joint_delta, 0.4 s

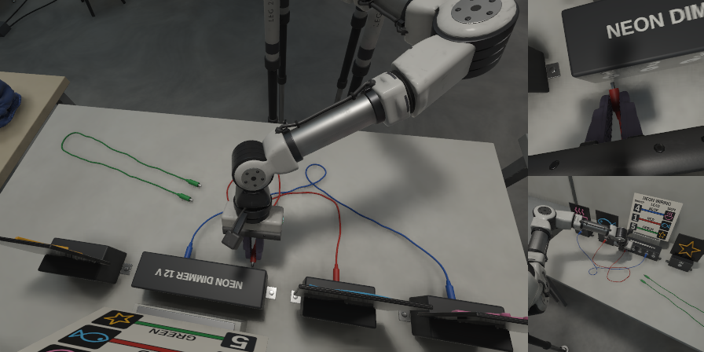R joints -38 100 107 104 -69 -62 104, 823 -96 49, 44 1 -90, 2 -100 0, 11. Torso joints 633. Base. Camera 930 -28 626, -45 -12 -89, -15 99 -5

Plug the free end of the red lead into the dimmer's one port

R509494499473494503519489 B500500500
